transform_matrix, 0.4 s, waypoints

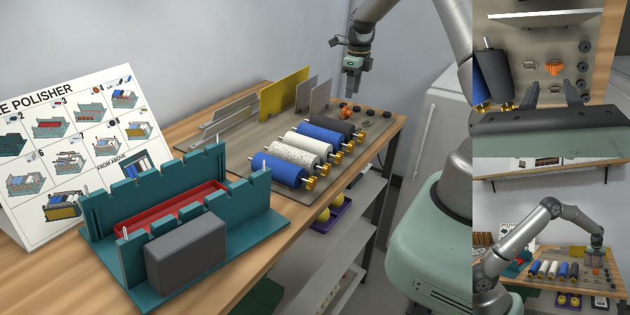R 477 -448 930, 0 0 -100, 3 -100 0, 44. Base. Camera 35 725 1408, 53 -67 -52, -79 -61 0
matrix: 0.999 0.034 -0.002 0.477 0.034 -0.999 0.004 -0.448 -0.002 -0.004 -1.000 0.930; gripper: 0.044
base: 0.000 0.000 0.000

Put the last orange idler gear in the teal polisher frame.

matrix: 1.000 0.008 0.003 0.475 0.008 -1.000 -0.001 -0.456 0.003 0.001 -1.000 0.912
base: 0.000 0.001 0.000
